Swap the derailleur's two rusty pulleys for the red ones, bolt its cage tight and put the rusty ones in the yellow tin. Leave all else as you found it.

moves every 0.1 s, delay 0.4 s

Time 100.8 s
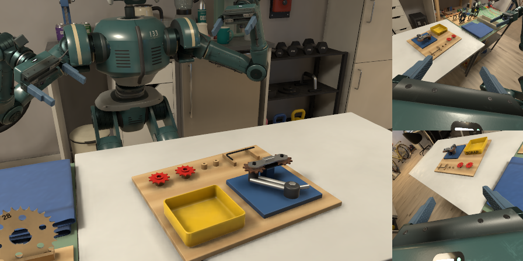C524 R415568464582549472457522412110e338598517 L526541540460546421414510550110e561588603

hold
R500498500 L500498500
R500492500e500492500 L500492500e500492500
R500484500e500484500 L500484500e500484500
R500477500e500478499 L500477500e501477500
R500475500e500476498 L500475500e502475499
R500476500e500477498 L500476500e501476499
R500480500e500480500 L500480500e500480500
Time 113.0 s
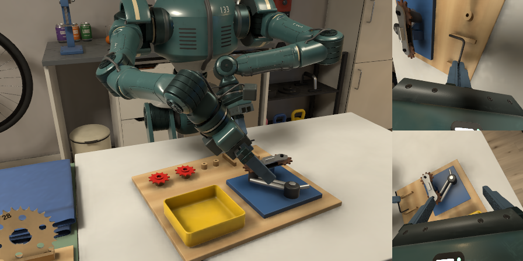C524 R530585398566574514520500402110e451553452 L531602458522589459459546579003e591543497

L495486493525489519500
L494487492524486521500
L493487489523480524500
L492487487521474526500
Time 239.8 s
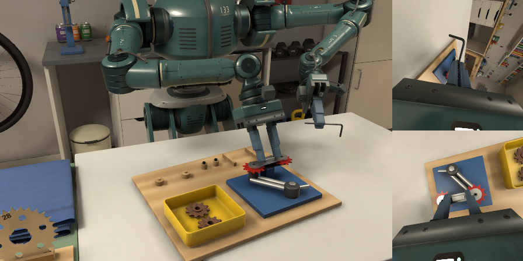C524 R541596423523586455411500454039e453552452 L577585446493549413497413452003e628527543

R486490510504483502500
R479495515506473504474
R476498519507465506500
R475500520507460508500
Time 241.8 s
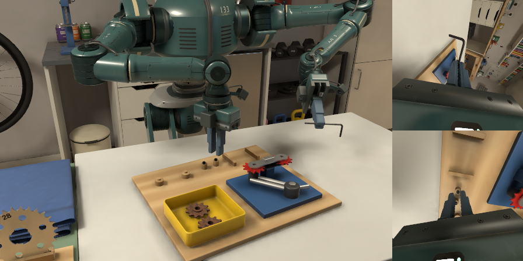C524 R511604446500600500578500438014e436546451 L577585446493548413497413452003e628527543

R500504499
R500508499
R500509500
R500507500
R500505500
R501503500
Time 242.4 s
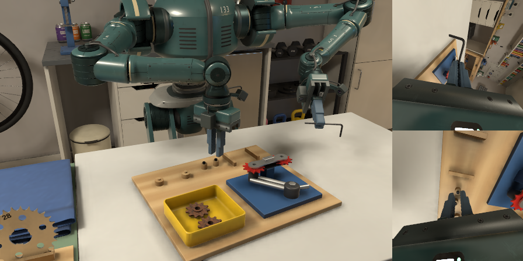C524 R511606445500600500578500438014e436547451 L577585446493548413497413452003e628527543

R501502500
hold
hold
R500500500500500500486
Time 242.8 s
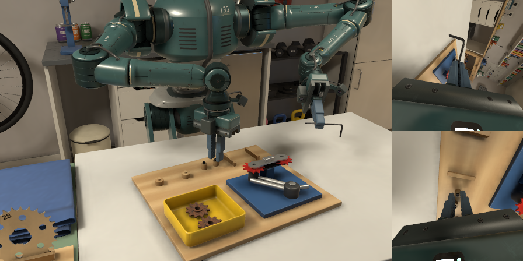C524 R511608445500600500578500438014e436548451 L577585446493548413497413452003e628527543

hold
hold
hold
hold
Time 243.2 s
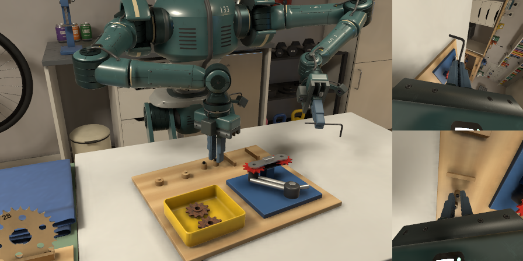C524 R511609445500600500578500438013e436549451 L577585446493548413497413452003e628527543

hold
R500491500
R500481500500499500500
R502475499500492500500
R505473497500484500500
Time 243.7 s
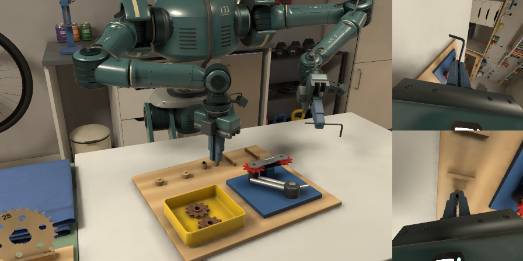C524 R511609445500600500578500438007e436549451 L577585446493548413497413452003e628527543

R513473494500476500500
R521475490500471500500
R526482488500469500500
R529488487500468500500
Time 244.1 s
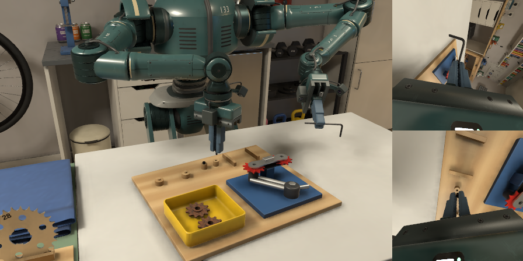C524 R512599445500600500585500448007e437544451 L577585446493548413497413452003e628527543

R529494487500468500500
R529497487499468500500
R529499487499468499500
R530499486500468499500
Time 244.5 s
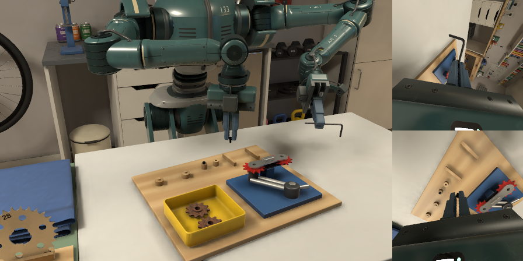C524 R523590440500600501600500491007e448539450 L577585446493549413497413452003e628527543

R532500485500468500500
R533500485499469500500
R528502488499474499500
R521504490499481499500
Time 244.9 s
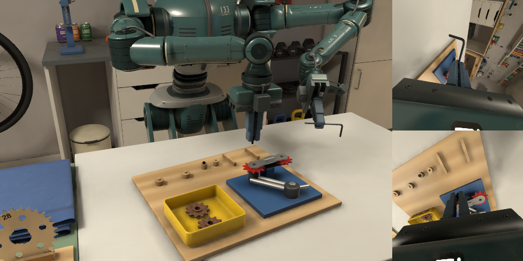C524 R536589434500600501592500539007e463538452 L577585446493549413497413452003e628527543

R512504494499489500500
R506502497500495500500
hold
hold
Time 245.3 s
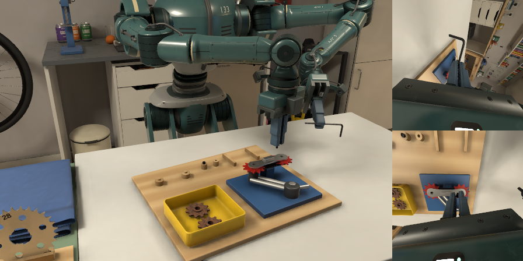C524 R548590429500600500569500572007e478537456 L577585446493549413497413452003e628527543

hold
R499506502
R498511503
R498510502
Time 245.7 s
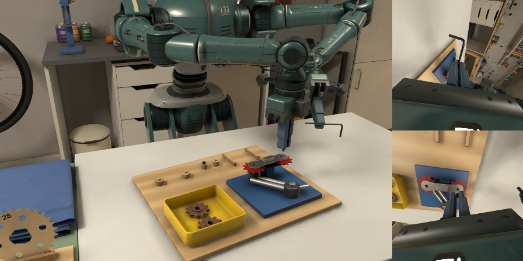C524 R549591428500600500568500574007e480537458 L577585446493548413497413452003e628527543

R500505500
R501503500
R501503500
R500503499
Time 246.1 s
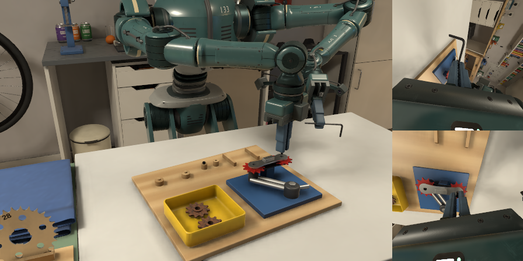C524 R549594429500600500568500574007e479539457 L577585446493549413497413452003e628527543

R499503500
hold
R500501500
hold
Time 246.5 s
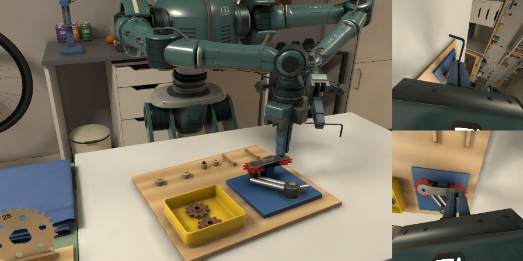C524 R549596429500600500568500574007e479539457 L577585446493548413497413452003e628527543

hold
R500502500500524500500
R500504500499548500500
R500503500499556500500
R500503500500557500500
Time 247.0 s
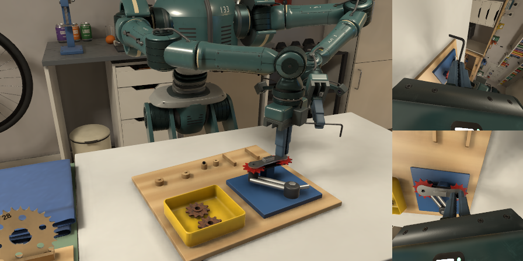C524 R549596429500600500568500574007e479540457 L577585446493548413497413452003e628527543

R500503500500557500500
R500503500500557500500
R500503500500558500500
R499503500500558500500
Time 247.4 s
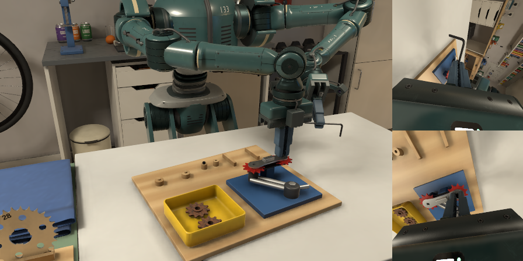C524 R549596429500600499599500515007e479540457 L577585446493548413497413452003e628527543

R499503500500558500500
R499503500500558500500
R499503500500558500500
R499503500500558500500
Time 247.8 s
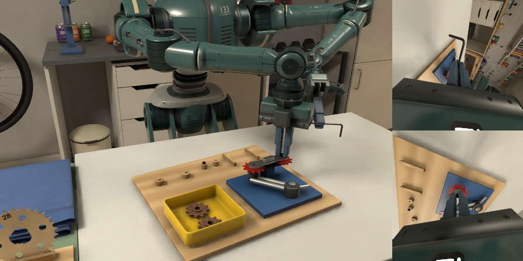C524 R549596429500600500576500435007e479540458 L577585446493548413497413452003e628527543

R499503500500558500500
R499503500500558500500
R499503501500558500500
R499503501500558500500
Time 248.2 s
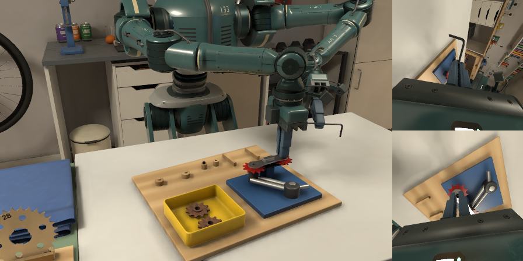C524 R549596429500600500499500400007e479541458 L577585446493548413497413452003e628527543

R499503501501558500500
R499503501501558500500
R499503501501557500500
R499503501500558500500e501507500
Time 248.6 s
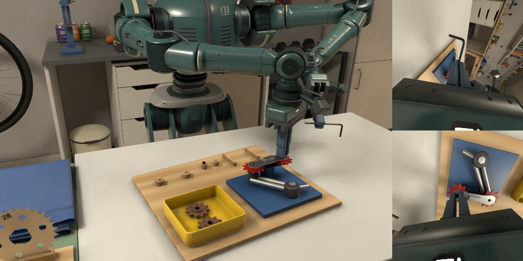C524 R549596429500600499416500445007e479541457 L577585446493548413497413452003e628527543

R500503501500558500500
R500503501500558500500
R500503501501558500500
R500503501500558500500
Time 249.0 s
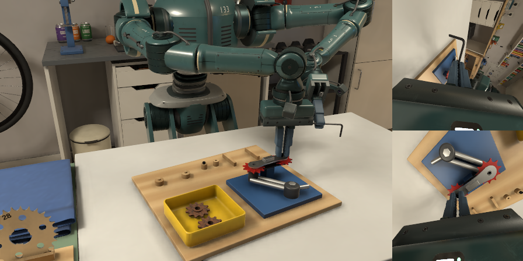C524 R549597429500600500402500518007e479543458 L577585446493548413497413452003e628527543

R500502501500557500500
R500502501500554499500
R500500501500534499500
R500498501500512500500
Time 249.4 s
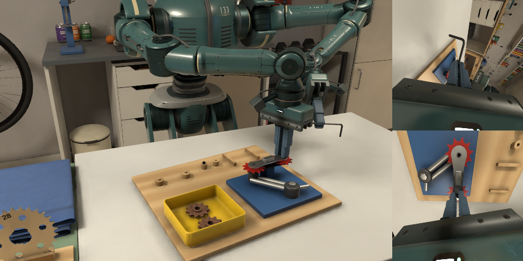C524 R549597429500600500450500587007e479544458 L576585446493548413497413452003e628527543

R501497501
hold
hold
R500498501501475500510
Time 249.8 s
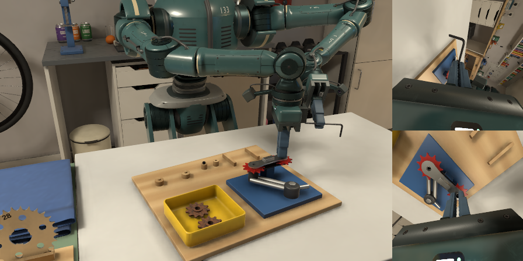C524 R549597429500600499510501599007e479544458 L577585446493549413497413452003e628527543

R500498501501450500507
R500500500500442500500 L500500500
R500502499500442500500
R500501499500440500500
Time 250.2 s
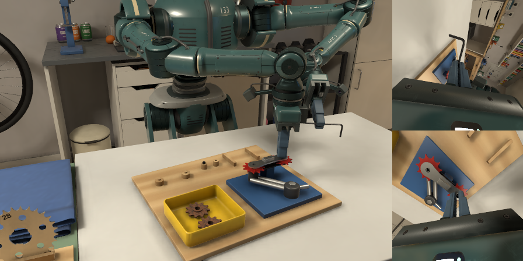C524 R549596429500600500506500600008e479544458 L577585446493549413497413452003e628527543

R500501500500440500500
R500501500500441500500
R500501500500440500500
R500501500500440500500
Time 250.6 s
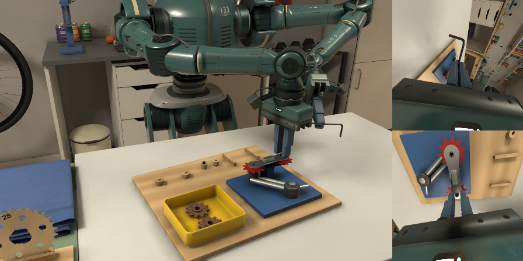C524 R549596429500600500427500568014e479543458 L577585446493548413497413452003e628527543

R500501500500440500500
R500500500500441500500
R500500500500442500500
R500500500500441500500
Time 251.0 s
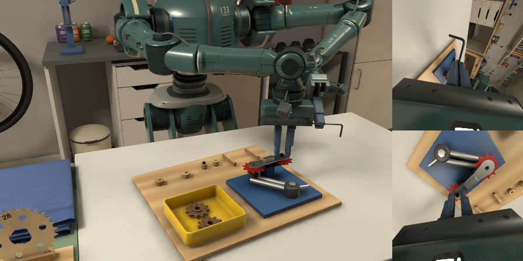C524 R549597429500600500401500485014e479542457 L577585446493548413497413452003e628527543

R500500500500440500500
R499500500500441500500
R499500500500441500500
R500500500500441500500
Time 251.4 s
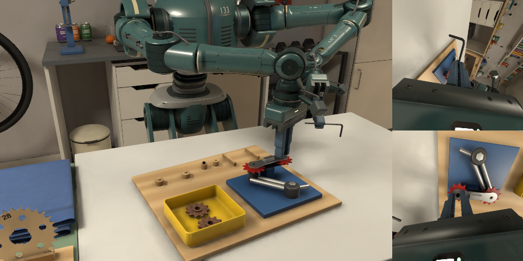C524 R549597429500600500450500413014e479541457 L577585446493548413497413452003e628527543

R501500500500440501500
R501500500500440501500
R500500500500441500500
R499500499500441500500
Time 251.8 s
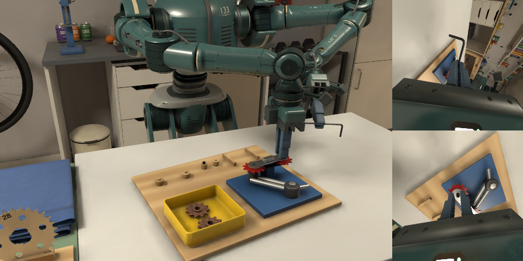C524 R549597429500600500536500407014e479541457 L577585446493548413497413452003e628527543

R499500500500440500500
R500500500501441500500
R500500500501449500486
R501500500500490500500
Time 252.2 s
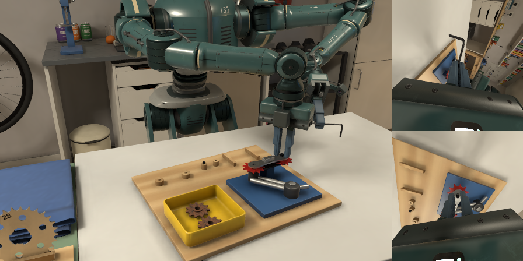C524 R549597429500600500596500471014e479540457 L577585446493548413497413452003e628527543

R500500500499535500500
R500500500500555500500
R500500500500559500500
R500500500500560500500
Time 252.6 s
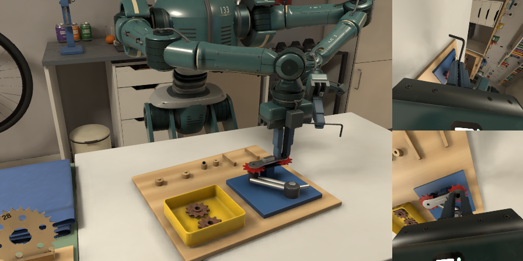C524 R549597429500600500590500543007e479540457 L577585446493548413497413452003e628527543

R500500500500560500500
R499500500500559500500
R499500500500558500500e500505500
R499500500500559500500
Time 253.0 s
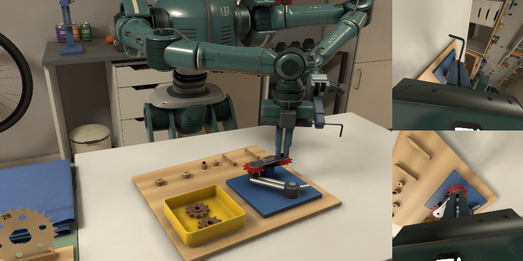C524 R549597429500600500594500465007e479540457 L577585446493548413497413452003e628527543

R499500500500559500500
R499500501500560500500
R499500501500560500500
R499500501500559500500
